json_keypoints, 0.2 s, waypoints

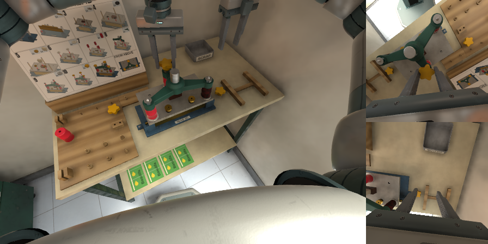R 673 -317 188, 0 0 -100, 25 -97 0, 63. L 598 -47 187, 0 0 -100, 18 98 0, 47. Base. Camera 124 -16 548, 51 -10 -85, -20 -98 0
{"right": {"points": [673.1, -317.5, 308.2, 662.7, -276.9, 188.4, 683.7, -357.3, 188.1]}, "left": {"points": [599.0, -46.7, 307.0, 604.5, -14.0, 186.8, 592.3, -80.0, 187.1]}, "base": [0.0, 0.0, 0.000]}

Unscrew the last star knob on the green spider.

{"right": {"points": [673.3, -317.3, 308.1, 663.0, -276.7, 188.2, 684.0, -357.1, 188.0]}, "left": {"points": [598.5, -46.4, 307.0, 598.8, -18.0, 186.9, 596.9, -75.4, 187.1]}}
